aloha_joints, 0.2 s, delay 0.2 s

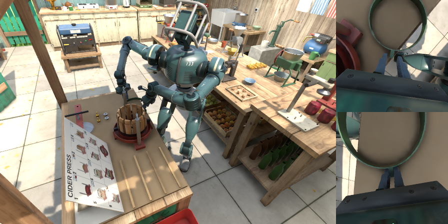R joints 78 115 -111 132 -98 57 -62, 201 -398 26, 5 20 -98, 98 -20 1, 12. L joints 81 -8 -101 102 -105 63 11, 245 -190 67, -7 -35 -93, -98 21 -1, 28. Torso joints 380. Base. Camera 1095 348 846, -71 -30 -64, -42 90 5
[1.406, -0.138, -1.756, 1.782, -1.840, 1.091, 0.184, 0.25, 1.354, 1.999, -1.942, 2.312, -1.712, 0.989, -1.088, 0.10, 0.380, 0.000, 0.000, 0.000]

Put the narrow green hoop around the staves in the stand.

[1.353, -0.164, -1.812, 1.734, -1.898, 1.053, 0.195, 0.25, 1.355, 2.004, -1.945, 2.312, -1.710, 0.980, -1.093, 0.00, 0.380, 0.000, 0.000, 0.000]
